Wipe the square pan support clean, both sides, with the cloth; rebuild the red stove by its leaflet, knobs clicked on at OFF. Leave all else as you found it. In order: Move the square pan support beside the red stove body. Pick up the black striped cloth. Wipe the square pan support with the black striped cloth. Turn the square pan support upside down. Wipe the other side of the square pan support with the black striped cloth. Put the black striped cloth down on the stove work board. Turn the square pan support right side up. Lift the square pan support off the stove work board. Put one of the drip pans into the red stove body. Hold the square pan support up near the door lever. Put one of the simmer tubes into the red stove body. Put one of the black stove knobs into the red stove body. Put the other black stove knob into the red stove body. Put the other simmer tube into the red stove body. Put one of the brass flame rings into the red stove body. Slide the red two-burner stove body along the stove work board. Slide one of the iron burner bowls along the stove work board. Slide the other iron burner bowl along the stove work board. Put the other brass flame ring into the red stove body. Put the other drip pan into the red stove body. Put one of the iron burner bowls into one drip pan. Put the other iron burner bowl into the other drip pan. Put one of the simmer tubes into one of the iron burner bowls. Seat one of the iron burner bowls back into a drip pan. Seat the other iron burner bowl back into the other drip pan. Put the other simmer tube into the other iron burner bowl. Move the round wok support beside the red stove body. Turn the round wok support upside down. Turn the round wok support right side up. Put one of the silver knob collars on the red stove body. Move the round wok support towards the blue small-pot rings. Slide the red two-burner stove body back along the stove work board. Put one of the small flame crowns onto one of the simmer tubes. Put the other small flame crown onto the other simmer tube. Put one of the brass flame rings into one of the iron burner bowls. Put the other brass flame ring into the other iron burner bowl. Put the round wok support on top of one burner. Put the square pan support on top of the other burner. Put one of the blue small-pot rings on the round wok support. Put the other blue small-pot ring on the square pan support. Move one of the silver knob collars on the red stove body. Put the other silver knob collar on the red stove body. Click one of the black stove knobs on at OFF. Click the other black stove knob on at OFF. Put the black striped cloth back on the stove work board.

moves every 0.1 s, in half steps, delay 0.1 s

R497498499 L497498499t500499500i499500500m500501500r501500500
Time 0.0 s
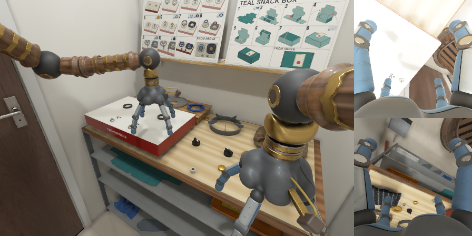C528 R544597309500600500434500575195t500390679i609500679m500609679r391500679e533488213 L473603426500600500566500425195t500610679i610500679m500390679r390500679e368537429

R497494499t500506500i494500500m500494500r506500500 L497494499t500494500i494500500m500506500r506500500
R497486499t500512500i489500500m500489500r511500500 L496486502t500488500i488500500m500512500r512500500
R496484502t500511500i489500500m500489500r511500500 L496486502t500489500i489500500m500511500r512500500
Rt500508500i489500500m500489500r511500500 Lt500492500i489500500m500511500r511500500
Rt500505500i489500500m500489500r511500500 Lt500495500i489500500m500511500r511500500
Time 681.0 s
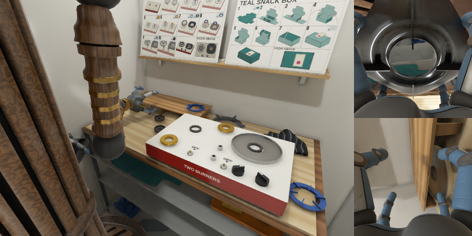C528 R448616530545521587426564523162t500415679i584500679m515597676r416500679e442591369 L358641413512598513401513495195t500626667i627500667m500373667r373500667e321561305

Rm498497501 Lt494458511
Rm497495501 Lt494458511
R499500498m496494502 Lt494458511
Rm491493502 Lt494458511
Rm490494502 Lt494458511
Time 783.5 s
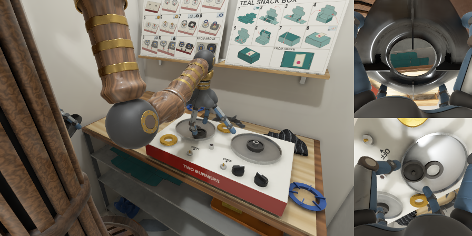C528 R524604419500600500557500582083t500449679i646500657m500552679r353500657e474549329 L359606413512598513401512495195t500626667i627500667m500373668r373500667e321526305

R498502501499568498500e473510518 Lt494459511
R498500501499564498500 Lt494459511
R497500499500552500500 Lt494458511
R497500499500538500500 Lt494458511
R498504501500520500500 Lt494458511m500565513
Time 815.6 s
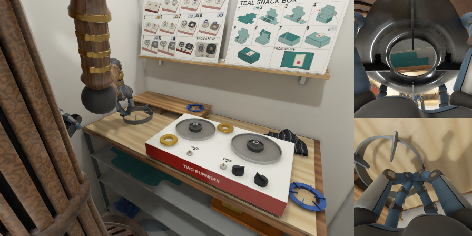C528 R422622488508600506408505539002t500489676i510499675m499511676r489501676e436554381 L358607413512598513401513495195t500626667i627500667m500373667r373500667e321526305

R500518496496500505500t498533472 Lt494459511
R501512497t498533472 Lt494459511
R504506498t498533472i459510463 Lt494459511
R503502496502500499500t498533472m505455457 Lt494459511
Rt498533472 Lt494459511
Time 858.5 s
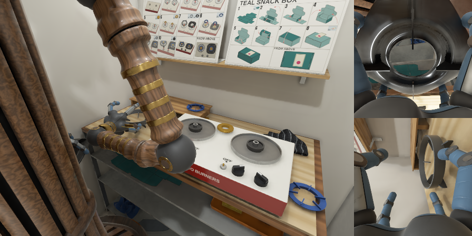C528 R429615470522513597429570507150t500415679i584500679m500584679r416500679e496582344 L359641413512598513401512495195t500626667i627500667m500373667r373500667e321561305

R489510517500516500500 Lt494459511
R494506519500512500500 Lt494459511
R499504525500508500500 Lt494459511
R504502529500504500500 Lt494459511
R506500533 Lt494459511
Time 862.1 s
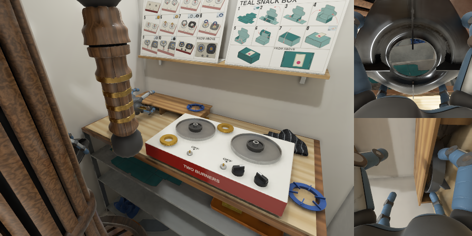C528 R443617531539510592432570521149t500415679i585500679m500584678r416500679e455592372 L359641413512598513401513495195t500626667i627500667m500373667r373500667e321561305

Rm501500500 Lt494459511
Rm500501501 Lt494459511
R500496496 Lt494459511
Lt494459511
Lt494459511
Lt494459511
R500500500 Lt494459511
R502500504 Lt494459511
R505500506502500499500 Lt494459511
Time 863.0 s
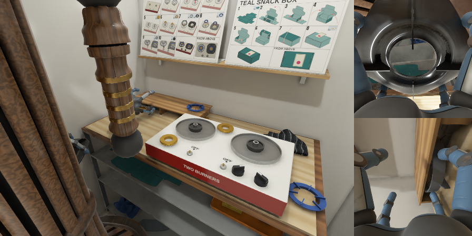C528 R443617531539510592432571521150t500415679i584500679m500585679r416500679e455592372 L359641413512598513401513495195t500626667i627500667m500373667r373500667e321561305

R508502512 Lt494459511
R509504513504500500500 Lt494459511
R510504515 Lt494459511
R510502515504500498500i500500499 Lt494459511
R511502517m500500499 Lt494459511
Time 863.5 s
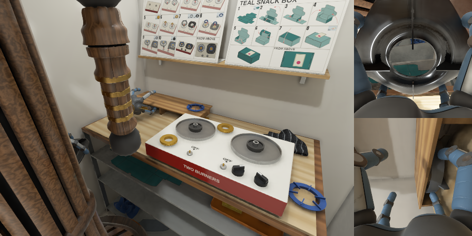C528 R445618535539508592432570522150t500415679i585500679m500585679r416500679e453591374 L359641413512598513401513495195t500626667i627500667m500373667r373500667e321561305

R511500517m501500499 Lt494459511
R510500515502500499500 Lt494459511
R507500514504500498500m501499500 Lt494459511
R506500517i500500501 Lt494459511
R506500517 Lt494459511
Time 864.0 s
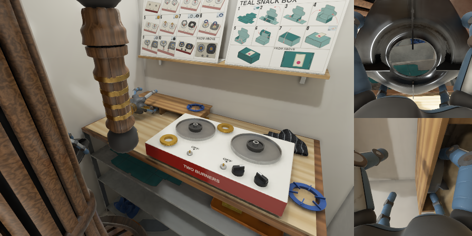C528 R447619540539506592433571524150t500415679i585500678m500585678r416500679e451591378 L359641413512598513401513495195t500626667i627500667m500373667r373500667e321561305

R505498518502498499500i499501501m501499501 Lt494459511
R504498516 Lt494459511
R502498517i498501500 Lt494459511
R502498517503498501500 Lt494459511
R500500518 Lt494459511
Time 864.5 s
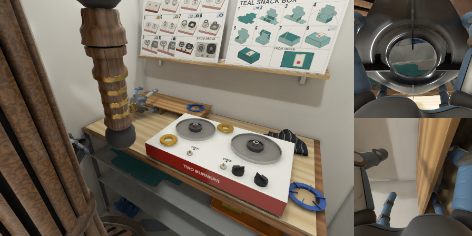C528 R448619545538505592433571524150t500415679i586500679m500585679r416500679e448590382 L359641413512598513401513495195t500626667i627500667m500373667r373500667e321561305

R497498517500498500500i498501500 Lt494459511
R496496518500496500500 Lt494459511
R497498515i497501501 Lt494459511
R498498510 Lt494459511
R498498505 Lt494459511
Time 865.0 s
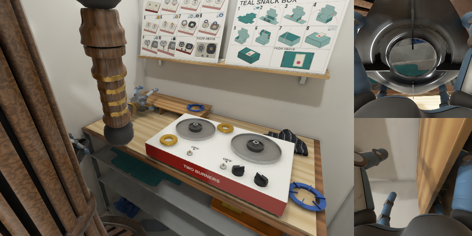C528 R448619550536505593433571523150t500415679i585500679m500584679r416500679e445590386 L359641413512598513401513495195t500626667i627500667m500373667r373500667e321561305

R499498503 Lt494459511
Ri498501500 Lt494459511
Lt494459511
Lt494459511
R500498496 Lt494459511
R497498490 Lt494459511
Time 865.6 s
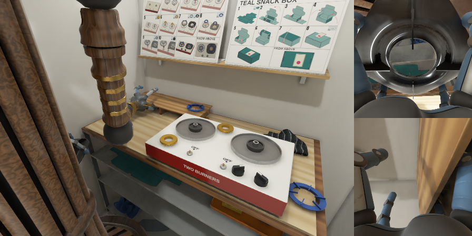C528 R447619550536505593433570523150t500415679i584501679m500584679r416500679e445589387 L359641413512598513401513495195t500626667i627500667m500373667r373500667e321561305

R494498483i501499500 Lt494459511
R490496471 Lt494459511
R485496463 Lt494459511
R482498455 Lt494459511
R480496452 Lt494459511
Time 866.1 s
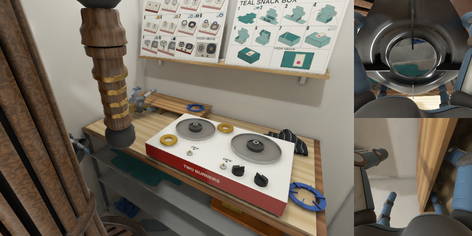C528 R444618544536505593433570522150t500415679i584500679m501584679r416500679e447590382 L359641413512598513401513495195t500626667i627500667m500373667r373500667e321561305

R478498448 Lt494459511
R479496450 Lt494459511
R479494455503500501500 Lt494459511
R483492462505500504500t500496500i505500500m499505500r495500500 Lt494459511
R484488472508502512500t500490500i511500500m499510500r489500500 Lt494459511
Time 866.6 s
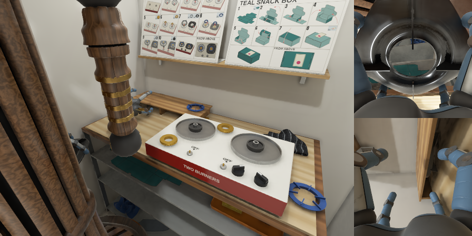C528 R438618531536504593432570523150t500415679i584500679m500584679r416500679e454591373 L359641413512598513401513495195t500626667i627500667m500373667r373500667e321561305

R485482483513502516500t500485500i515500500m500515500r485500500 Lt494459511
R486480494514502520500t500484500i517500499m500517499r483500499 Lt494459511
R487478502516502523500t500489501i515500499m500516499r485500499 Lt494459511
R488476504517504525500t500491501r490500500 Lt494459511
R487480505517502525500t500495500i505500500 Lt494459511
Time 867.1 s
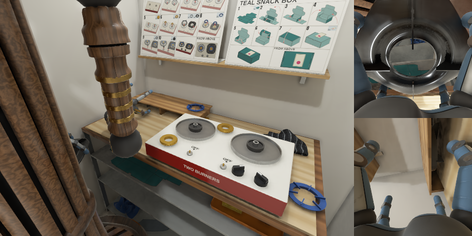C528 R435613528537499593421553532194t500394679i607500679m500608679r393500678e454592372 L359641413512598513401513495195t500626667i627500667m500373667r373500667e321561305

R487484505517502525500 Lt494459511
R488488504517502525500 Lt494459511
R486492503517500525500 Lt494459511
R484496504517498525500 Lt494459511
R484498504515498526500 Lt494459511
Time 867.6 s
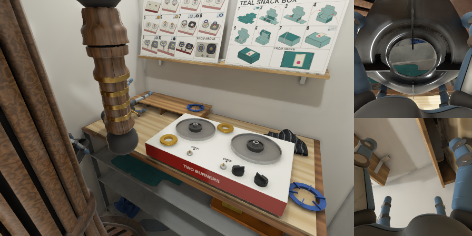C528 R431610530539493592412527539195t500390679i610500679m500610678r390500679e451591375 L359641413512598513401513495195t500626667i627500667m500373667r373500667e321561305

R487498505515500526500 Lt494459511
R487498505515500524500 Lt494459511
R488498504512500519500 Lt494459511
R494498501508500512500 Lt494459511
R497498499505500506500 Lt494459511
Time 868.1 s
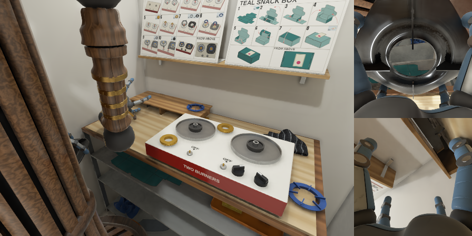C528 R427609532540490591409502541195t500390679i610500679m500610678r390500679e447591379 L359641413512598513401513495195t500626667i627500667m500373667r373500667e321561305

Lt494459511
Lt494459511
Lt494459511
Lt494459511
R502498499 Lt494459511
R505498506 Lt494459511
R512498514 Lt494459511
R517498520 Lt494459511
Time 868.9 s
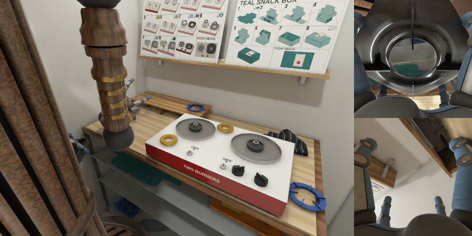C528 R427609532541489591409500541195t500390679i610500679m500610678r390500679e446590380 L359641413512598513401513495195t500626667i627500667m500373667r373500667e321561305

R520500526499498503500 Lt494459511
R522500529e486498512 Lt494459511
R521498528 Lt494459511
R516498523 Lt494459511
R519498520 Lt494459511
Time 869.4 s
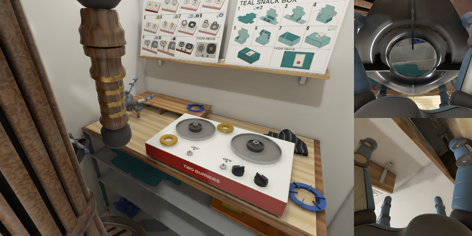C528 R432609540540490591408500540195t500390679i610500679m500610678r390500679e443590383 L359641413512598513401513495195t500626667i627500667m500373667r373500667e321561305

R513498516 Lt494459511
R511498512 Lt494459511
R511498512 Lt494459511
R510500511 Lt494459511
R506500508 Lt494459511
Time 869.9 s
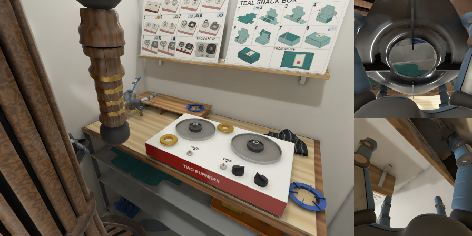C528 R436609545540490591408500540195t500390679i610500679m500610678r390500679e441589386 L359641413512598513401513495195t500626667i627500667m500373667r373500667e321561305

R507498505 Lt494459511
R507498501 Lt494459511
R509498495 Lt494459511
R511498490 Lt494459511
R512498489 Lt494459511
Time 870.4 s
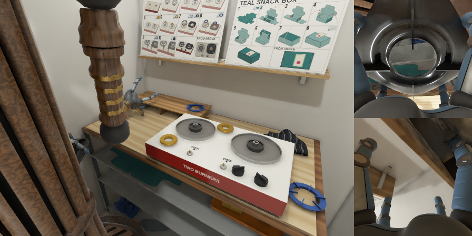C528 R437610546540490591408500540195t500390679i610500679m500610678r390500679e441589387 L359641413512598513401513495195t500626667i627500667m500373667r373500667e321561305

R515498490 Lt494459511
R515498490 Lt494459511
R515498490i499499500 Lt494459511
R515498490 Lt494459511
R515498490 Lt494459511
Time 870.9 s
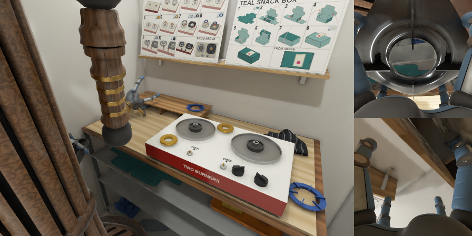C528 R441610544540490591408499540195t500390679i610501679m500610678r390500679e444590384 L359641413512598513401513495195t500626667i627500667m500373667r373500667e321561305

R515498490i500498500 Lt494459511
R515498490 Lt494459511
R516498492 Lt494459511
R515498494 Lt494459511
R515498494 Lt494459511
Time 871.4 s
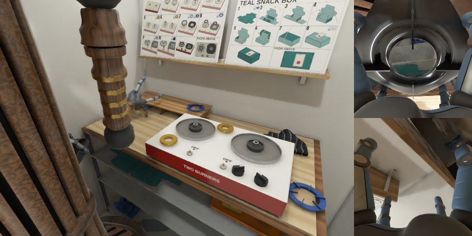C528 R444609542540490591408499540195t500390679i610501679m500610678r390500679e447590382 L359641413512598513401513495195t500626667i627500667m500373667r373500667e321561305

R516498492i499498501 Lt494459511
R518498491 Lt494459511
R519500493 Lt494459511
R517498494 Lt494459511
R515496494i497498501 Lt494459511
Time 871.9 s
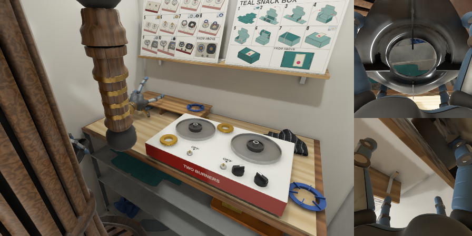C528 R448610540540490591408499540195t500390679i611500679m500610678r390500679e449591380 L359641413512598513401513495195t500626667i627500667m500373667r373500667e321561305

R515496494 Lt494459511
R518498495 Lt494459511
R518498495i496499501 Lt494459511
R516498496i495499501 Lt494459511
R516496496 Lt494459511
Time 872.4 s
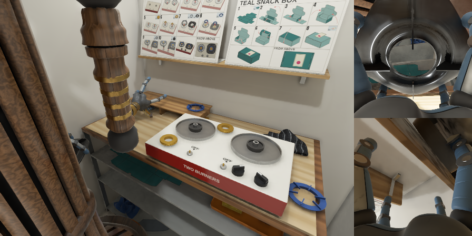C528 R453610540540490591408499540195t500390679i611499678m500610678r390500679e451591378 L359641413512598513401513495195t500626667i627500667m500373667r373500667e321561305

R516496496 Lt494459511
R515496494 Lt494459511
R512496496i496500502 Lt494459511
R508498498 Lt494459511
Lt494459511
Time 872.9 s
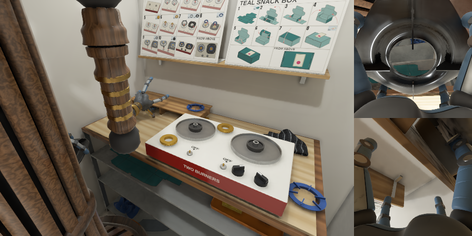C528 R456610539540490591408499540195t500390679i610499678m500610678r390500679e453591377 L359641413512598513401513495195t500626667i627500667m500373667r373500667e321561305

Ri496501502 Lt494459511
Lt494459511
Lt494459511
Lt494459511
R499498498 Lt494459511
R499500498 Lt494459511
R497500499 Lt494459511
Lt494459511
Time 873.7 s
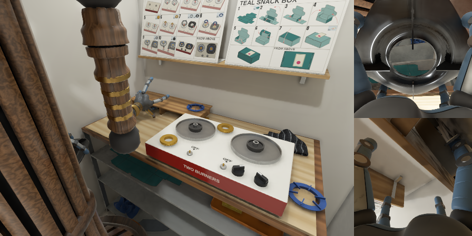C528 R457610539540490591408500540195t500390679i609500679m500610678r390500679e452591377 L359641413512598513401513495195t500626667i627500667m500373667r373500667e321561305

R499498498i498500501 Lt494459511
Lt494459511
Lt494459511
Lt494459511
Lt494459511
Ri498501500 Lt494459511
Lt494459511
Lt494459511
Lt494459511
R498496496 Lt494459511
R496494497502502499500i499500500 Lt494459511
R494494501i499500500 Lt494459511
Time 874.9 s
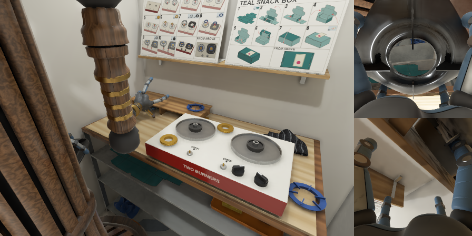C528 R456610539540490591408500540195t500390679i609500679m500610678r390500679e452591377 L359641413512598513401513495195t500626667i627500667m500373667r373500667e321561305

R491496505i499500501 Lt494459511
R488496506 Lt494459511
R486496507 Lt494459511
R484498508 Lt494459511
R485498510 Lt494459511
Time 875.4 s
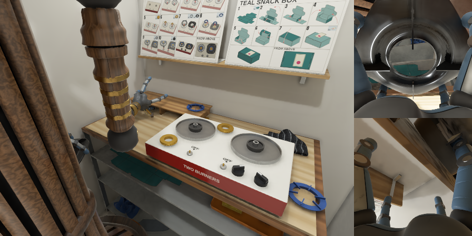C528 R453610541541489591409500541195t500390679i612500678m500610678r390500679e450591379 L359641413512598513401513495195t500626667i627500667m500373667r373500667e321561305

R485496510i496500502 Lt494459511
R484498508 Lt494459511
R484498508i495500502 Lt494459511
R484498508i495500501 Lt494459511
R484498508 Lt494459511
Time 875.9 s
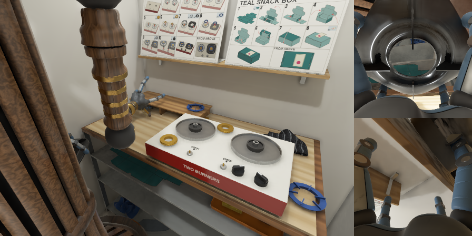C528 R449610544541489591409500541195t500390679i611500679m500610678r390500679e447590383 L359641413512598513401513495195t500626667i627500667m500373667r373500667e321561305

R485498506 Lt494459511
R484496504 Lt494459511
R482496505 Lt494459511
R483498506i498500501 Lt494459511
R483498506 Lt494459511
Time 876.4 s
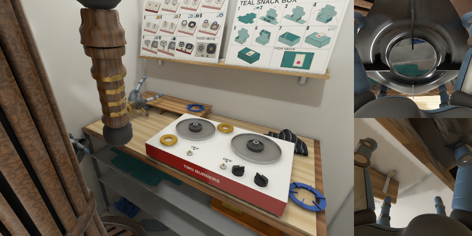C528 R444609546541489591409500541195t500390679i609500679m500610678r390500679e444590386 L359641413512598513401513495195t500626667i627500667m500373667r373500667e321561305

R485498506 Lt494459511
R484498504i498500501 Lt494459511
R484498504 Lt494459511
R482496505 Lt494459511
R483496502 Lt494459511
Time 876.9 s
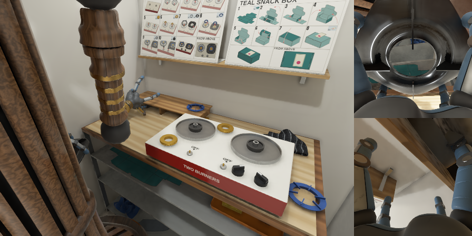C528 R440610548541489591409500541195t500390679i611500679m500610678r390500679e441589388 L359641413512598513401513495195t500626667i627500667m500373667r373500667e321561305

R483498502 Lt494459511
R485498501 Lt494459511
R485498501i496500502 Lt494459511
R484498499 Lt494459511
R487496496 Lt494459511
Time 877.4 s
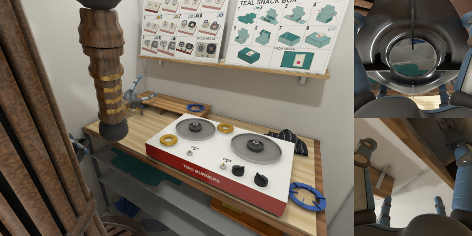C528 R435610549541489591409500541195t500390679i611499679m500610678r390500679e439588390 L359641413512598513401513495195t500626667i627500667m500373667r373500667e321561305

R489498492 Lt494459511
R490498489i495502501 Lt494459511
R492498488500500500500 Lt494459511
R494498488 Lt494459511
R498498487 Lt494459511
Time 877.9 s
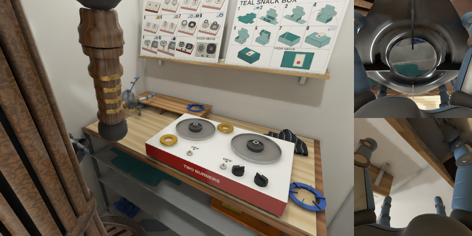C528 R432610547541489591409500541195t500390679i609500679m500610678r390500679e438588390 L359641413512598513401513495195t500626667i627500667m500373667r373500667e321561305

R500496487 Lt494459511
R503496485 Lt494459511
R505498484i497500501 Lt494459511
R506498486 Lt494459511
R504496487 Lt494459511
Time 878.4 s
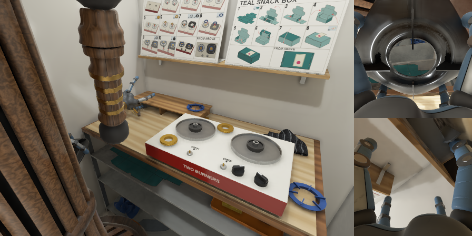C528 R432610544540489591409500541195t500390679i609501679m500610678r390500679e440589387 L359641413512598513401513495195t500626667i627500667m500373667r373500667e321561305

R506498486i497500501 Lt494459511
R505498484i498500501 Lt494459511
R504498482500498500500 Lt494459511
R504498482 Lt494459511
R504498482 Lt494459511
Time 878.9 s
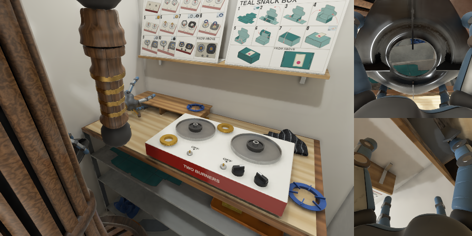C528 R433610540540489591408500540195t500390679i610500678m500610678r390500679e443590384 L359641413512598513401513495195t500626667i627500667m500373667r373500667e321561305

R504496482 Lt494459511
R503498483500498500500i496500502 Lt494459511
R503498483 Lt494459511
R500498482i495500502 Lt494459511
R495498482 Lt494459511
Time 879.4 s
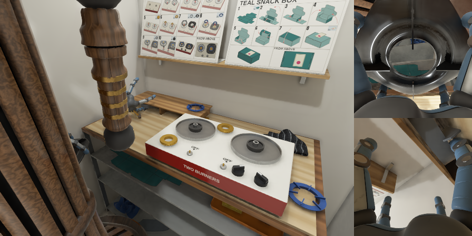C528 R434610536539490592408500539195t500390679i611500679m500610678r390500679e447591380 L359641413512598513401513495195t500626667i627500667m500373667r373500667e321561305

R494498483 Lt494459511
R494496483500498500500 Lt494459511
R491496482i496499501 Lt494459511
R491498482 Lt494459511
R489498483i496500501 Lt494459511
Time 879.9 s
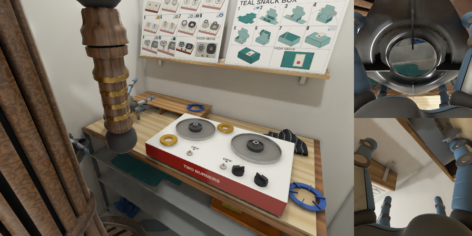C528 R432610532538490592408501538195t500390679i610500679m500610678r390500679e450591377 L359641413512598513401513495195t500626667i627500667m500373667r373500667e321561305

R492498484 Lt494459511
R492498484 Lt494459511
R494498485 Lt494459511
R494498488500498500500 Lt494459511
Lt494459511
